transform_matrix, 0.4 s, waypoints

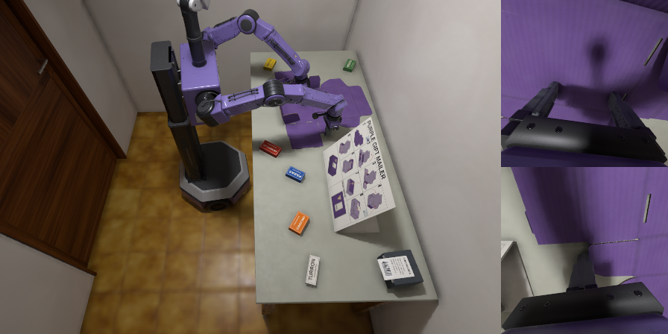R 648 -261 12, 0 -1 -100, -3 100 -1, 0. L 582 15 17, 18 -1 -98, 4 100 0, 94. Base. Camera 114 -1143 1193, 7 53 -85, 99 -16 -1
right matrix: -1.000 -0.029 0.004 0.648 -0.029 0.999 -0.012 -0.261 -0.004 -0.013 -1.000 0.012; gripper: 0.000
left matrix: -0.983 0.036 0.178 0.582 0.036 0.999 -0.006 0.015 -0.178 0.000 -0.984 0.017; gripper: 0.094
base: 0.000 0.000 0.000

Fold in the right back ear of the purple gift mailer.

right matrix: -0.978 -0.024 0.206 0.649 -0.026 1.000 -0.011 -0.256 -0.206 -0.017 -0.979 0.014
left matrix: -0.985 0.037 0.167 0.582 0.036 0.999 -0.009 0.013 -0.167 -0.003 -0.986 0.001
